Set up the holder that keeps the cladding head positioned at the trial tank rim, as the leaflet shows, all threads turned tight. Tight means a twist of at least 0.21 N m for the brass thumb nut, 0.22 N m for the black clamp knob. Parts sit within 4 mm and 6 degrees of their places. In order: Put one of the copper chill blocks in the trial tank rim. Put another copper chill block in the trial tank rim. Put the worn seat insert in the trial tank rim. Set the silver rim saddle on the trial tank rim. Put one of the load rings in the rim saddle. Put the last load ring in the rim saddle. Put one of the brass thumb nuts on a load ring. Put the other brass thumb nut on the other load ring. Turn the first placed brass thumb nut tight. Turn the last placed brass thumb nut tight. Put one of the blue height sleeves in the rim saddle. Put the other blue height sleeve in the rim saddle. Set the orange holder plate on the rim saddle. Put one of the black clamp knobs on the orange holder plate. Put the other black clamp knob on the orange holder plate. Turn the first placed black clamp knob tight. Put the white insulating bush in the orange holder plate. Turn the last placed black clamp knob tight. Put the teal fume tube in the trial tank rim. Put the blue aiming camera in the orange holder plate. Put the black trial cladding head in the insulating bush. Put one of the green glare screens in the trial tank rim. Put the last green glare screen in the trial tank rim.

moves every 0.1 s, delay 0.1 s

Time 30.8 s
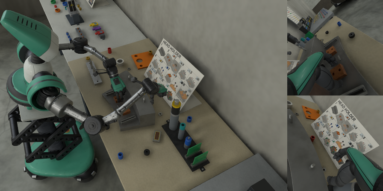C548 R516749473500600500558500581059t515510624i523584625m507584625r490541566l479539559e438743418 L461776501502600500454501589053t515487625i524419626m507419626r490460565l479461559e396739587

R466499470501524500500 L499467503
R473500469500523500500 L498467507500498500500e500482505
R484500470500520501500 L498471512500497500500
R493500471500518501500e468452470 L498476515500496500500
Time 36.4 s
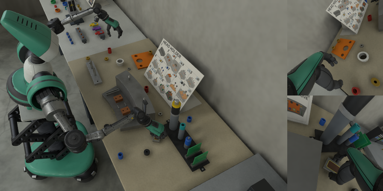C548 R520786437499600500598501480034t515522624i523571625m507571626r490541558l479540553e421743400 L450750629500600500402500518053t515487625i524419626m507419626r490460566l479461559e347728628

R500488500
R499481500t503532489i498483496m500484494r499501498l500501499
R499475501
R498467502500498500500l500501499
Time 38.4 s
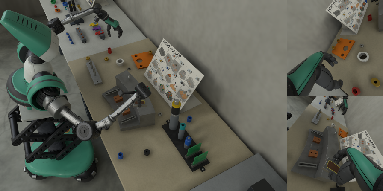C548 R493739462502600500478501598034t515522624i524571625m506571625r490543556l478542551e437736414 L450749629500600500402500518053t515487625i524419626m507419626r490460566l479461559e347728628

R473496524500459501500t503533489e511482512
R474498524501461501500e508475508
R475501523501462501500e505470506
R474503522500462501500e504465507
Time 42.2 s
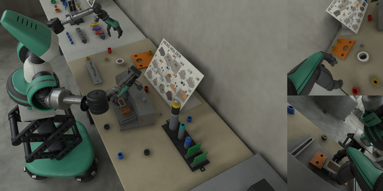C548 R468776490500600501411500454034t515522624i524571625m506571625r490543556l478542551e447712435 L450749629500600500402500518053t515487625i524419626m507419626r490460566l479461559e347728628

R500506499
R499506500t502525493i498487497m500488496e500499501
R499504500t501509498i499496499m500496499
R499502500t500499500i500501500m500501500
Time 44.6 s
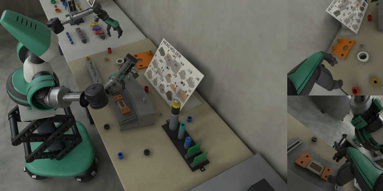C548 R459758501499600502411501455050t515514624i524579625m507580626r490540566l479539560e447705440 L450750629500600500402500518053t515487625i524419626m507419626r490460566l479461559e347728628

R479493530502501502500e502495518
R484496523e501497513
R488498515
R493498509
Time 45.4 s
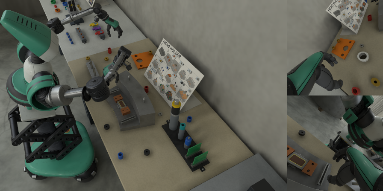C548 R452756512498600505411500455050t515514624i524579625m507580626r490540566l479539560e448703447 L450750629500600500402500518053t515487625i524419626m507419626r490460566l479461559e347728628

Rt500499500i500502500
Rt499494501i500508501m499504500r500499505l501499501
Rt499485501i499516501m499513501r499501524l502497513
Rt500478499i498522499m498521500r497527550l499509538
Rt501481497i497515498m498522499r497554549l493541546
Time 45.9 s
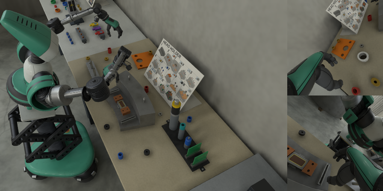C548 R452756512498600505411500455071t514503626i523592627m506588626r490538582l480536568e448703447 L450749629500600500402500518053t515487625i524419626m507419626r490460566l479461559e347728628

Ri498509498r498563528l491565528
Rt500495499i499504499l494553505
Rr501516498l499527494
Rr500506499l501509496
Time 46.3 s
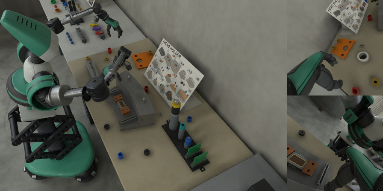C548 R452756512498600505411500455096t515488623i521606624m504606625r487603622l471598605e448703447 L450749629500600500402500518053t515487625i524419626m507419626r490460566l479461559e347728628

R499499500t500506501i500498500m500498500r500500499l500502499
R498495502t500509501i500493501m500492500r500494500l500496502
R496490505t500508501i500488501m500488500r500488500l500491504
R491489513501501501500t500506500i500493500m500488500r500490500l500495502
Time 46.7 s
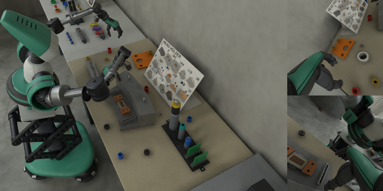C548 R451755513498600505411500455091t515495624i521601625m504601625r488600622l472599605e448703448 L450749629500600500402500518053t515487625i524419626m507419626r490460566l479461559e347728628

R485492521t500506500i500494500m500495500r500495500l500497501
R479498529502501501500t500504500i500498500r500498500e500496520
R474502535502501501500t500510501i500494501m500498500e500497526
R469505542503501501500t500501500i500499500m500499500e499498530
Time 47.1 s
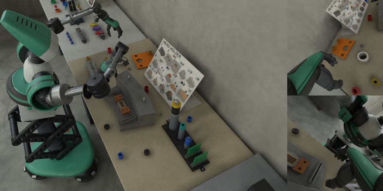C548 R445753522497600506410500456077t515501624i521593625m504593625r488593622l473590609e448701455 L450749629500600500402500518053t515487625i524419626m507419626r490460566l479461559e347728628

R466507547503501501500m500499500e498500538
R464507550503501502500e496500540
R463508551503501502500
R463508550504501502500e495514540
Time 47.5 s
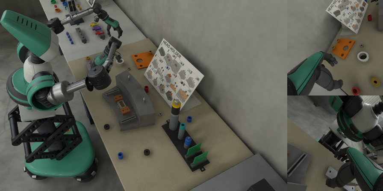C548 R432756541495599509409500458075t515502624i521592625m504592625r487593622l473590609e447702472 L450750629500600500402500518053t515487625i524419626m507419626r490460566l479461559e347728629

R464508549504502501500e496526540
R468507544503502501500
R472506539503501501500
R477505532503501501500e490514528
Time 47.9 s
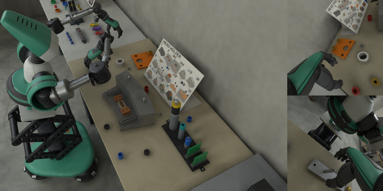C548 R418759560494599513409500459075t515502624i521592625m504592625r488593622l473590609e444710487 L450750629500600500402500518053t515487625i524419626m507419626r490460566l479461559e347728629

R480505526e491515522
R486503519502501501500e493509516
R490501514
R495501508
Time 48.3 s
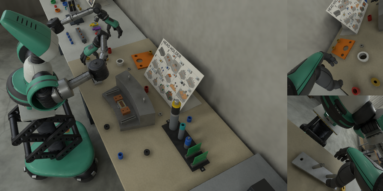C548 R411760571493599515408499460075t515502624i521592625m504592625r488593622l473590609e441714495 L450750629500600500402500518053t515487625i524419626m507419626r490460566l479461559e347728629

hold
hold
hold
hold
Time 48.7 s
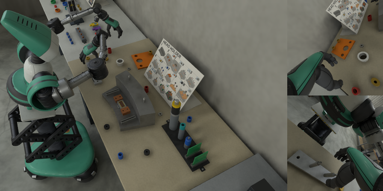C548 R410761572493598516408499460075t515502624i521592625m504592625r488593622l473590609e440714496 L450749629500600500402500518053t515487625i524419626m507419626r490460566l479461559e347728629

R502505500
R503512500500500499500
R504519501
R503523501
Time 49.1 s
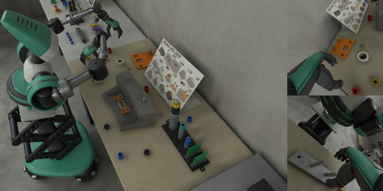C548 R411764572493599516408500460075t515502624i521592625m504592625r488593622l473590609e441716496 L450749629500600500402500518053t515487625i524419626m507419626r490460566l479461559e347728629

R502529501501499500500e501513500
R500533500e501513501
R499533499e500514501
R499531499e500514501
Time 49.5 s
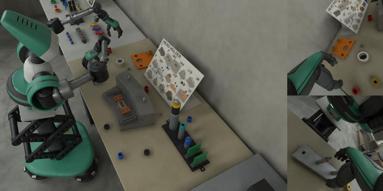C548 R412776573493598516409500460075t515502624i521592625m504592625r488593622l473590609e441722496 L450750629500600500402500518053t515487625i524419626m507419626r490460566l479461559e347728629

R500526500
R500522499t500504500i500496500m500497500r500497500l499498500
R500515500t500506500i500494500m500495500r500495500l499496500
R500510499t500506500i500494500m500495500l499497500
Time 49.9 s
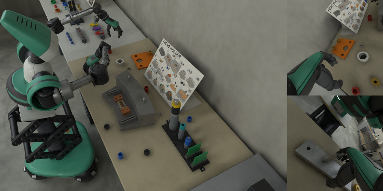C548 R412786572493598516409500460071t515504624i521590625m504591625r488591622l473587610e441726497 L450750629500600500402500518053t515487625i524419626m507419626r490460566l479461559e347728628

Rt500505500i500494500m500495500r500495500l499500499
R500501500t500505500i500494500m500495500r500495500l499502498
Rt500505500i500494500m500495500r500495500
Rt500505500i500495500m500495500r500495500l500507498
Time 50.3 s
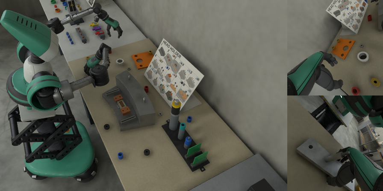C548 R412788572493598517409500460058t515510624i521583625m504584625r488584622l473584610e441727497 L450749629500600500402500518053t515487625i524419626m507419626r490460566l479461559e347728628

Rt500504500i500495500m500495500r500495500
Rt500504500i501500500m500495500r500495500
Rt500506500i500497500m500499500r500495500l500499500
Rt501521497i500489499m500496499r500498500
Rt502534492i500482497m500492498r500496499l500498501
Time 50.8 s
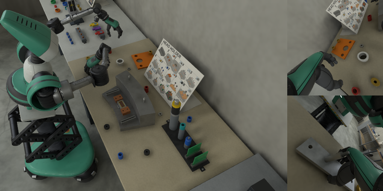C548 R412788572493598517409500459051t515514624i521580625m504581625r487580622l473589609e441727497 L450749629500600500402500518053t515487625i524419626m507419626r490460566l479461559e347728628

Rt503536490i500480497m500490498r500495499l500497501
Rt503537489i500478496m500488497
R500499499l500499500
R500497499i499478496
R500493500
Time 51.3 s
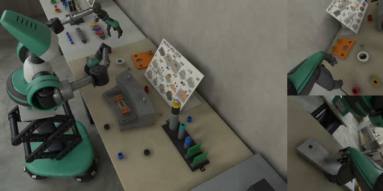C548 R412788572493598517409500459049t515516624i521580625m504580625r487580622l472587610e441727497 L450750629500600500402500518053t515487625i524419626m507419626r490460566l479461559e347728628

R500488500
R500481500
R500474498e502485497
R502466496500503500500e504482494
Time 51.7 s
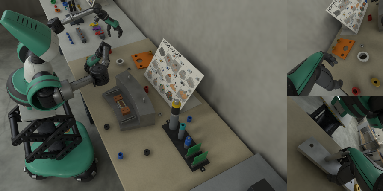C548 R412782572493598517409501460049t517516624i521580625m504580625r487578621l472587610e441724496 L450750629500600500402500518053t515487625i524419626m507419626r490460566l479461559e347728629

R505463494500507500500e507481487
R509463492500514500500e510482480
R511467489500520500500t500536489m500488497r501496500l500499500e513482472
R514468487500525500500e514482465
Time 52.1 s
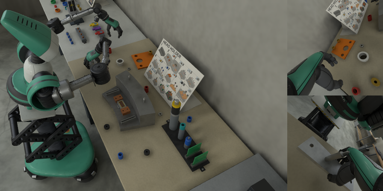C548 R416769570497598517403501476049t517516624i521580625m504580625r487578621l472587610e445717488 L450749629500600500402500518053t515487625i524419626m507419626r490460566l479461559e347728628

R515471485500526501500e513483462
R518473483500526501500e511484460
R519476481500526501500e509486459
R521478481500526500500e506486460
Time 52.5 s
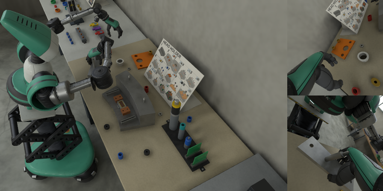C548 R423759563503598518401500512049t517516625i521580625m504580625r488578622l472586610e449711472 L450750629500600500402500518053t515487625i524419626m507419626r490460566l479461559e347728628

R521480480500526500500e503485459
R522482479500526500500e500485459
R522483479500526501500e498486461
R523483479500526500500t499536489r500495499l500499500
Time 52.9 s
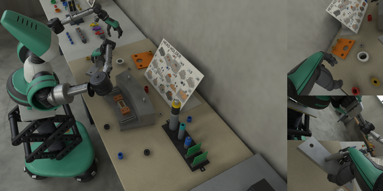C548 R432752555509598516412500547049t517516625i521580625m504580625r488578622l472586610e449705456 L450749629500600500402500518053t515487625i524419626m507419626r490460566l479461559e347727628

R523487478499526500500
R525486478500526500500
R524487478500526500500
R523488478500525500500e489490468
